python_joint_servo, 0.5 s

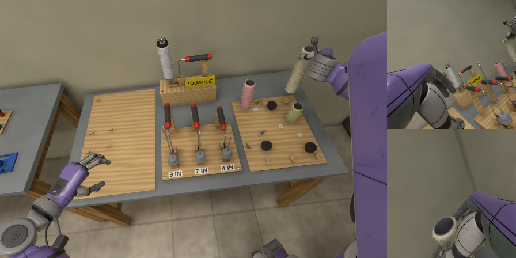R joints 78 70 -55 97 16 -83 151, 585 -536 316, 79 -22 -57, -27 -96 0, 32, tips 15 15 124, 15 81 125, 6 44 66, -10 41 59. L joints 54 55 -5 78 115 -71 -53, 550 334 312, 27 -53 -81, -58 58 -57, 51, tips 15 -14 124, 24 -80 125, 6 -79 125, -10 -40 66. Torso joints 448. Base. Camera 212 189 861, 49 -24 -84, -51 -86 -6
right.servo_j([1.361, 1.217, -0.957, 1.691, 0.277, -1.454, 2.643])
right.gripper.move(0.032)
right.move_thumb(0.015, 0.015, 0.124)
right.move_index(0.015, 0.081, 0.125)
right.move_middle(0.006, 0.044, 0.066)
right.move_ring(-0.010, 0.041, 0.059)
left.servo_j([0.946, 0.955, -0.081, 1.354, 2.005, -1.234, -0.928])
left.gripper.move(0.051)
left.move_thumb(0.015, -0.014, 0.124)
left.move_index(0.024, -0.080, 0.125)
left.move_middle(0.006, -0.079, 0.125)
left.move_ring(-0.010, -0.040, 0.066)
torso.move(0.448)
base.move(0.000, 0.000, 0.000)

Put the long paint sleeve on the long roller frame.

right.servo_j([1.574, 1.146, -0.867, 1.895, 0.399, -1.683, 2.401])
right.gripper.move(0.017)
right.move_thumb(0.016, 0.030, 0.122)
right.move_index(0.016, 0.066, 0.123)
right.move_middle(0.006, 0.045, 0.063)
right.move_ring(-0.010, 0.042, 0.057)
